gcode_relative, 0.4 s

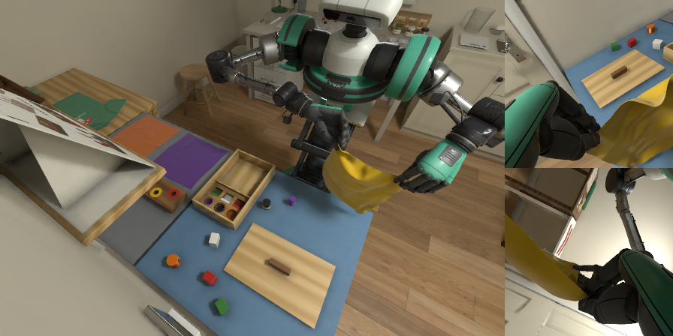R 408 111 1070, 68 68 -28, -71 71 -1, 0, tips 14 43 125, 22 52 126, 4 52 126, -13 47 122, -28 48 110. L 418 289 1043, 1 -30 -95, -99 12 -5, 0, tips 14 -40 125, 21 -51 126, 4 -48 126, -13 -47 121, -28 -49 109. Base. Camera 919 162 1534, -53 -36 -77, -53 85 -3

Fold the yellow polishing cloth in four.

T1 G91 G1 X-11.5 Y-5.2 Z-11.4 A1.0 B-0.9 C8.2 S0.0
T2 G91 G1 X-19.3 Y7.2 Z15.0 A8.0 B-0.6 C-3.5 S0.0
